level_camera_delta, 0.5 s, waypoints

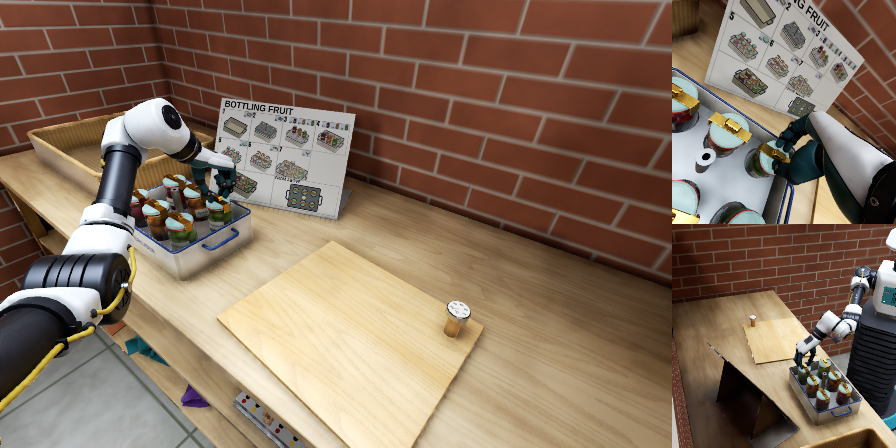R -265 389 679, 0 100 0, 58 0 82, 18, tips 15 30 125, 23 64 126, 7 63 126, -10 41 64, -22 39 59. Base. Camera 525, 2 56 83, 100 -4 0

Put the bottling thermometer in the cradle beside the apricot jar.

R675491459500464500536t500481500i500519500m499519500r500499502l500500500 B500500500
